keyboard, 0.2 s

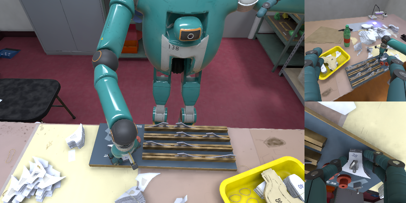R -111 672 336, -12 97 20, -85 0 -52, 33, tips 0 -25 146, 12 25 147, -12 25 147. L 340 220 461, -45 50 -74, -87 -7 48, 126, tips 0 75 145, 12 -74 147, -12 -74 147. Base. Camera 716, -1 74 67, 100 1 0

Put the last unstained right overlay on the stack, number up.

R> r2
